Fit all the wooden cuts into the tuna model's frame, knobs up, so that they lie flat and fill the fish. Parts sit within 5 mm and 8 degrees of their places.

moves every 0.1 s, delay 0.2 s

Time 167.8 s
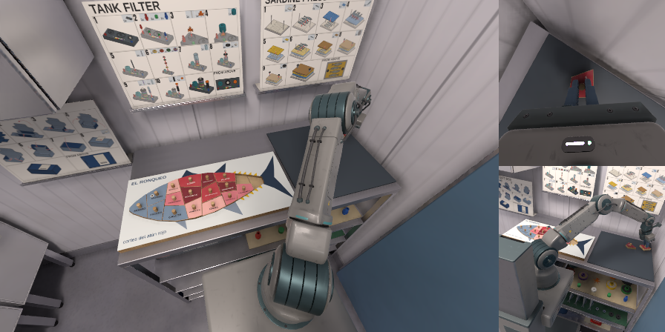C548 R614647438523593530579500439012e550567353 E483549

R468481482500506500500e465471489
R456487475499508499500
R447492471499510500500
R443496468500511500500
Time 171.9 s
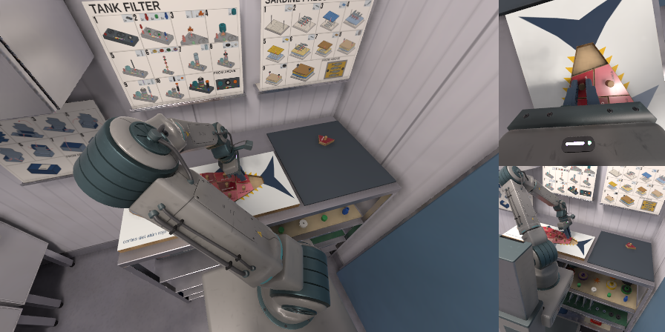C548 R493652368537593504512500401033e460548294 E483549

R500495501
R500487500
R504482502
R509483505500500501500
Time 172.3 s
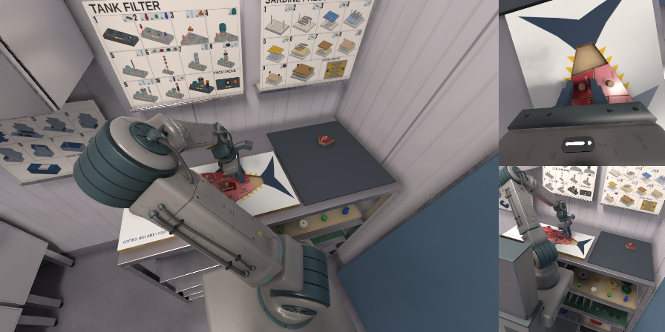C548 R493650368537593504512500401033e461547293 E483549

R519486512499500502500
R529490518499500503500
R541495525499500504500
R549499531500499506500
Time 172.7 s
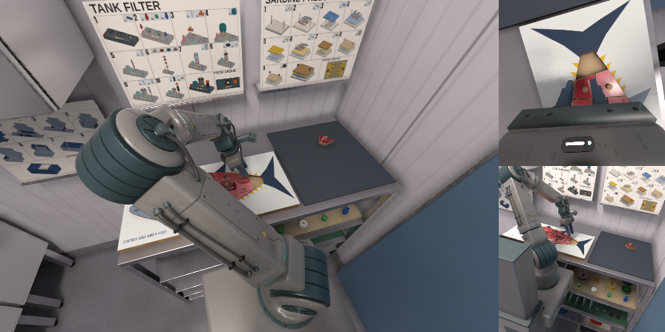C548 R499644372535594504512500401033e467543297 E483549

R555500534500499506500
R557500535499499506500
R556500535499499507500
R556500535500500507500e537507544
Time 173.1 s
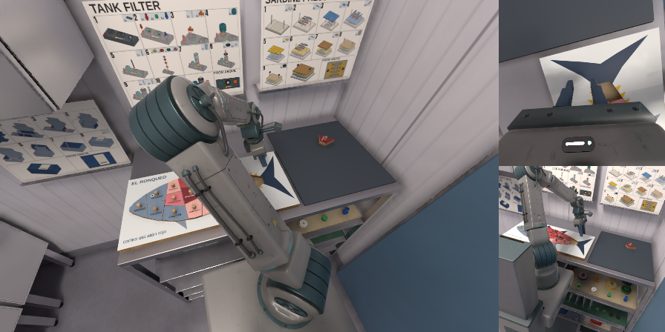C548 R520643385528596503513500401033e480541315 E483549

R557500534500500506500e537511542
R556500535500499506500e540514541
R556500535500499506500
R557500534500500506500
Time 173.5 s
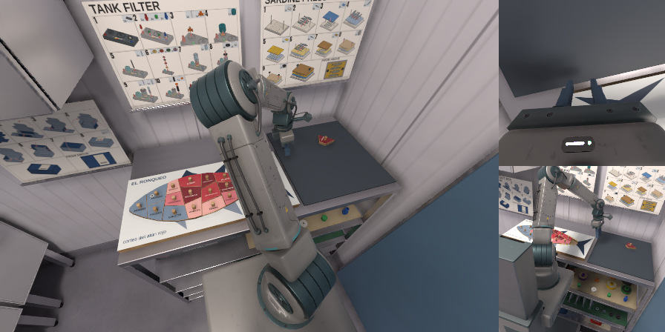C548 R544643400518598502513499401033e496546334 E483549

R556500534499500507500
R556500535499499507500
R553500533500499506500
R546500528500500505500
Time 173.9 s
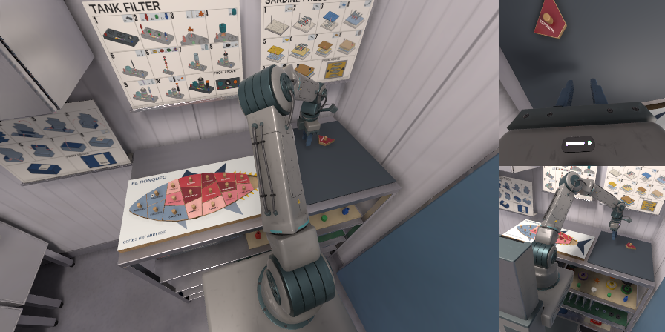C548 R568643415509600500514499401033e518556349 E483549

R536502522500500504500
R526505517
R518507512501499502500
R511508508
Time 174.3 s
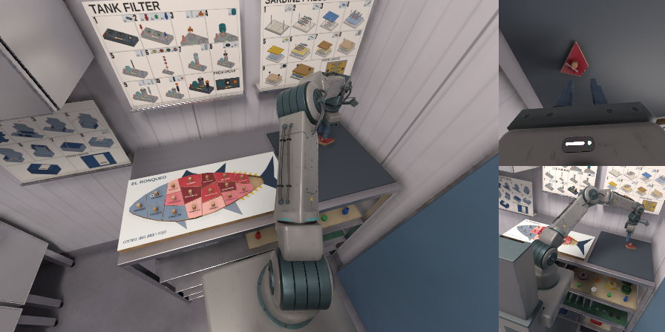C548 R586644426502600500515499401033e535569357 E483549

R506506504500500501500
hold
R500500500
R500500500
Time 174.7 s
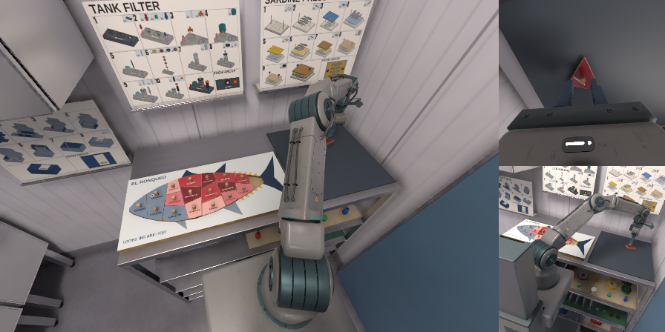C548 R590647429500600500515500401033e540573358 E483549

hold
R500504500
R500511499
R500516499
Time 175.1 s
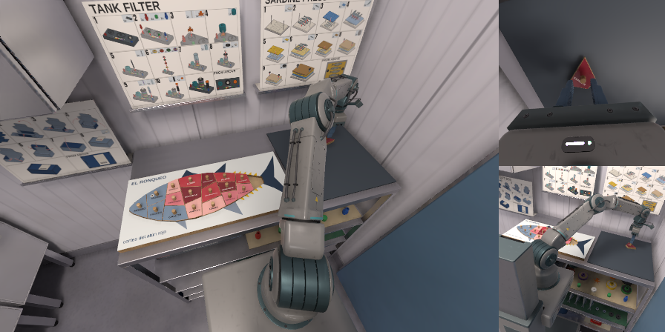C548 R590647429500600500515500401033e540573359 E483549

R500516499
R500511500
R500505500
R500502500500500500467
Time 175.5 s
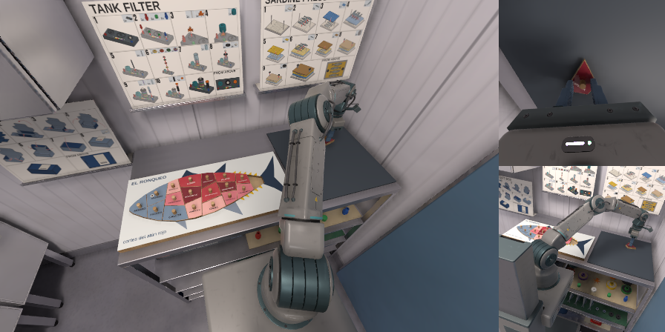C548 R590653429500600500515500401033e540575360 E483549

hold
hold
hold
R500495500
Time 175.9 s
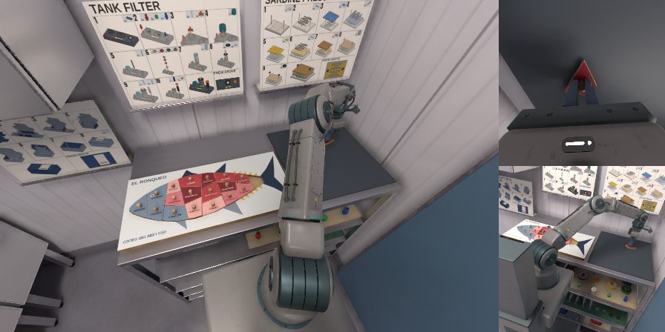C548 R590654429500600500515500401012e540575360 E483549

R500487500
R499480499501499500500e495492497
R495476496500496500500e492488495
R488477492500491500500
R482479487500485500500
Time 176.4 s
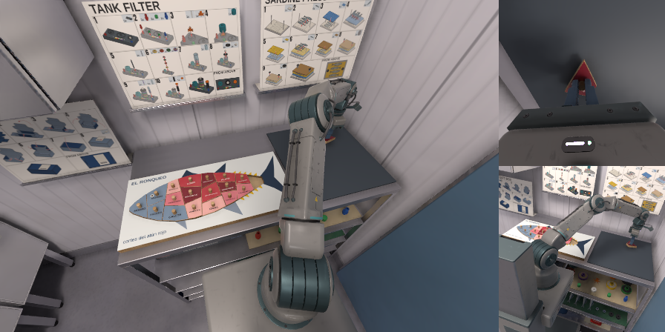C548 R590648428500600500517500401012e538572358 E483549

R474484480500479500500
R466489475499473500500
R461494472499469500500
R461497471499468500500
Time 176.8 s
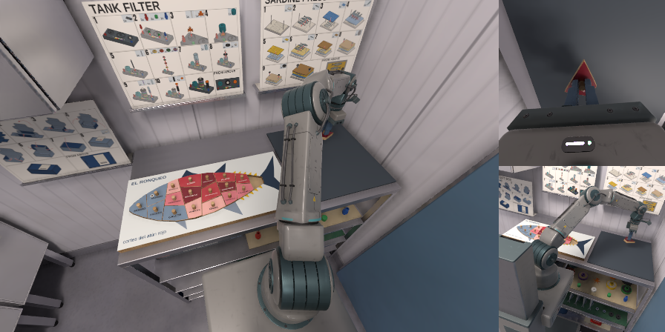C548 R581640422500600501541501409012e529558351 E483549

R461499471500468500500
R461500472500468500500
R461500471499468500500
R461500471499468500500
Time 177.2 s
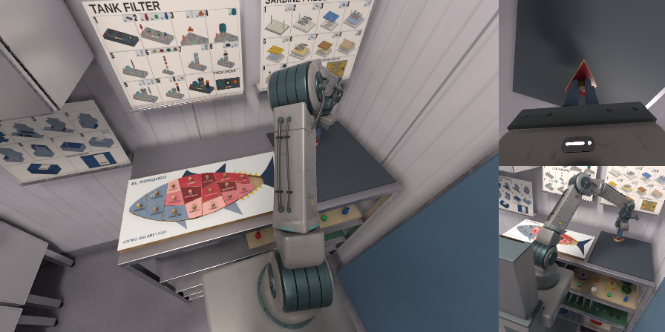C548 R564639410500600501578500437012e521545339 E483549

R461499471499468500500
R461499472500468500500
R460500472500468501500
R460500471499468501500
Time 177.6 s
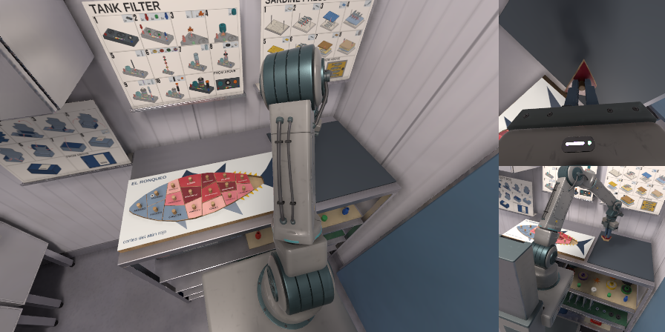C548 R548639397501600500598500481012e517535326 E483549

R461500471499468500500
R461500472500468500500
R461499472500468500500
R461499471499468500500
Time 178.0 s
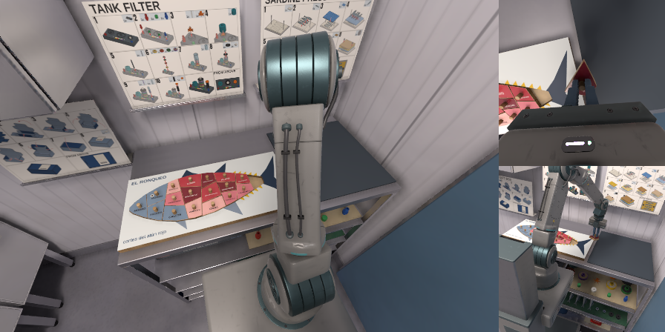C548 R531639385500600500596500528012e516528314 E483549

R463501473499470500500
R468504476500473500500
R473507480500478501500
R479510485500483501500
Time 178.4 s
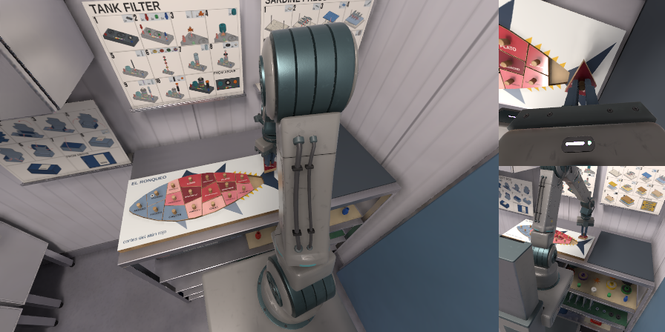C548 R515639373500600500574499568012e516524304 E483549

R484513490499487500500
R490514493499492500500
R495510496500496500500
R499504498
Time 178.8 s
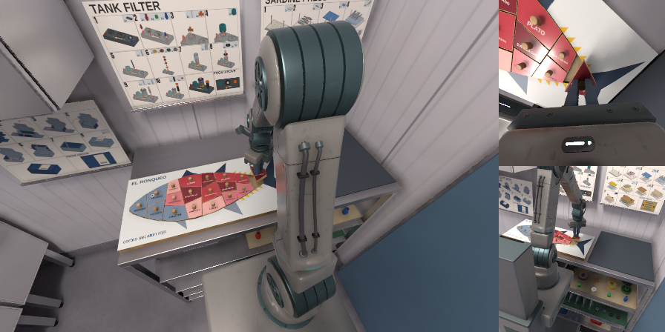C548 R506644367500600500555500583012e514525305 E483549

hold
hold
R499505500e495502502
R498509500e493503505
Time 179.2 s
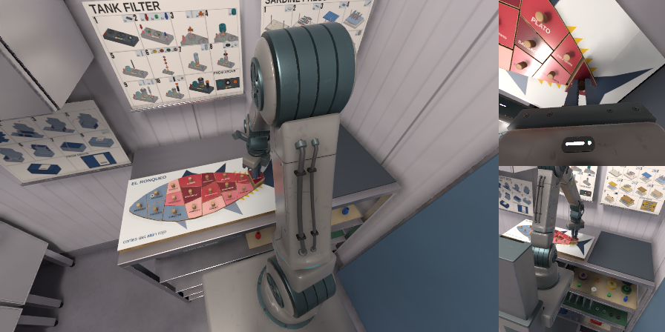C548 R506646366500600500554500584012e514525305 E483549

R498511500
R500509500
R501508500
R500507500
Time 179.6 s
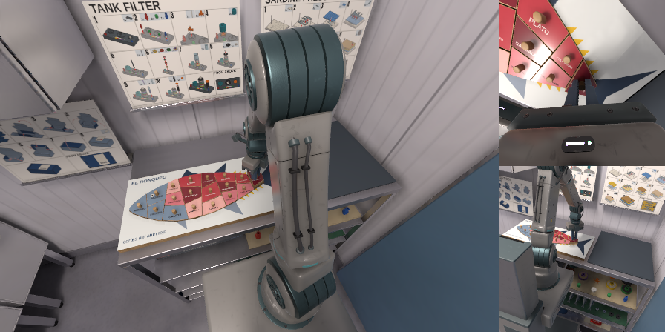C548 R505650366500600500554500584012e512526307 E483549

R500506500
R500504500
hold
hold
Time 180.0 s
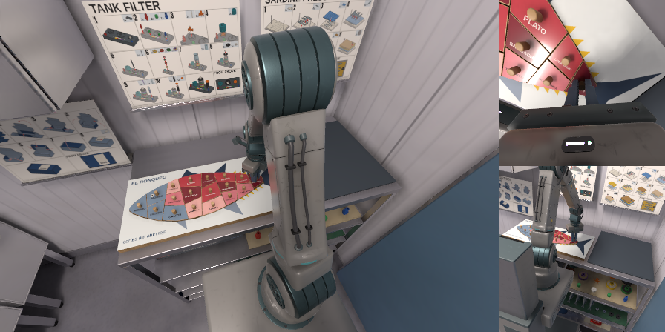C548 R505652366500600500554500584012e511527309 E483549

R500500500500500500521
hold
hold
hold
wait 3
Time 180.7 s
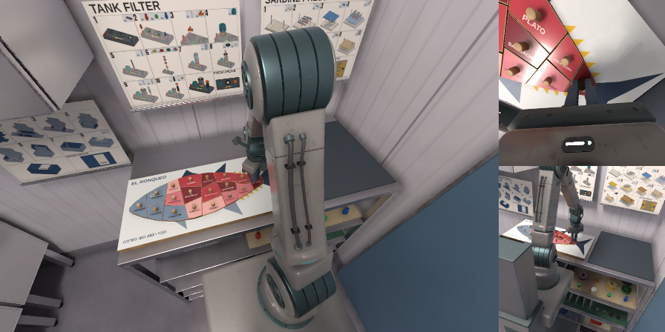C548 R505652366500600500554500584014e511527309 E483549

hold
R500499500
R500491500
R501482500
R505474500
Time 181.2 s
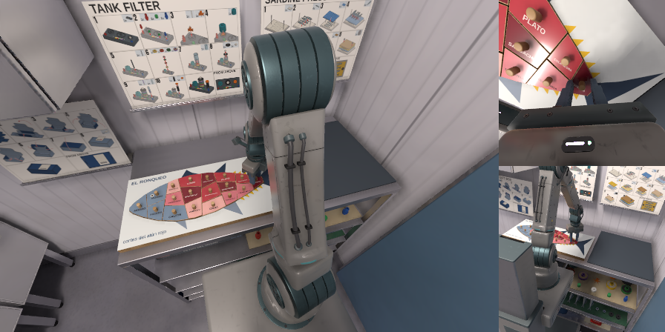C549 R505651366500600500554500584033e511526308 E483549

R510470501
R520467503
R530467504
R542470505
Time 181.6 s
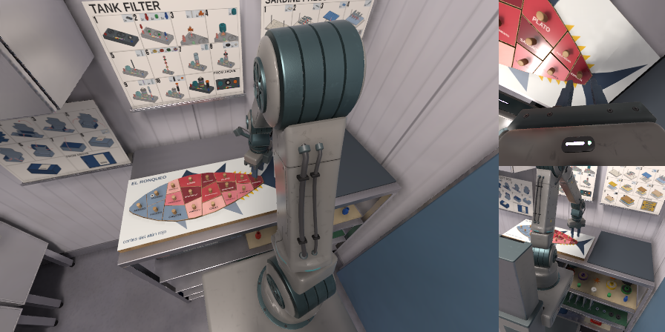C548 R510639367500600500554500584033e516523300 E483549

R550474506
R554479506
R553484506
R548491506
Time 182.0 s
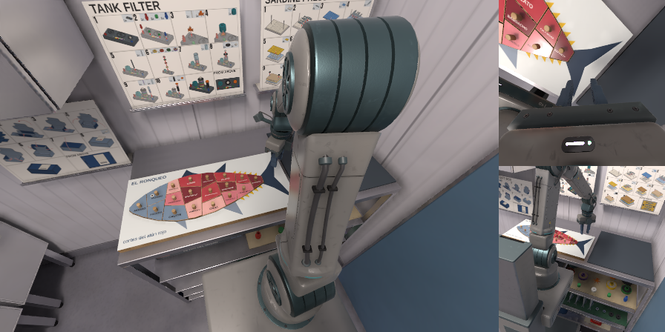C548 R529627369500600500554500584033e522521295 E483549

R540497505
R529500504
R519500502
R510500501
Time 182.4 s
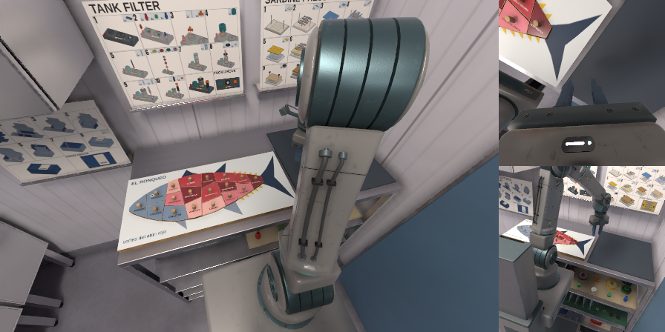C548 R547625371500600500554500584033e525522298 E483549

hold
hold
hold
hold
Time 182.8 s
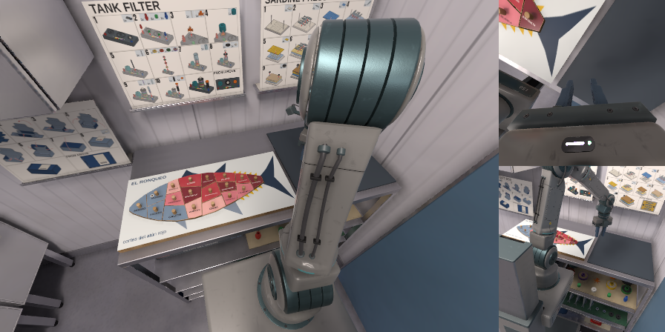C548 R549625372500600500554500584033e526522299 E483549

hold
hold
hold
hold
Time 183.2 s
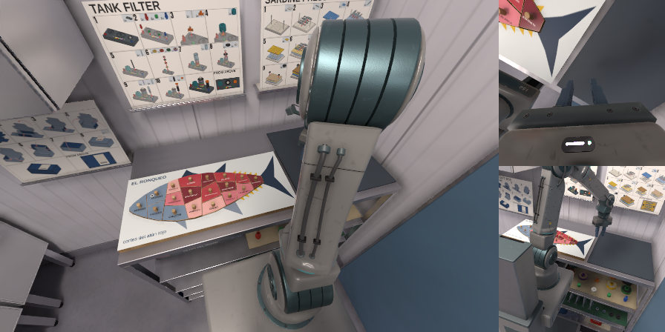C548 R549625372500600500554500584033e526522299 E483549

hold
hold
hold
hold
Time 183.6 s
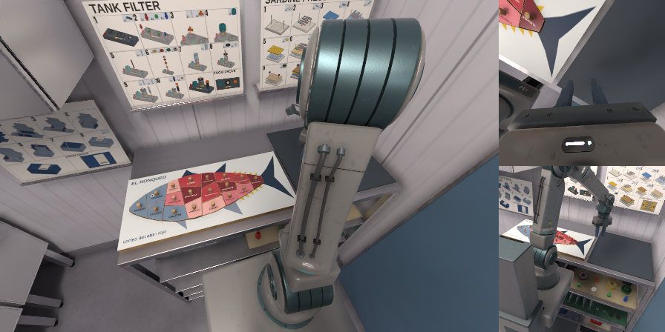C548 R549625372500600500554500584033e526522299 E483549

done
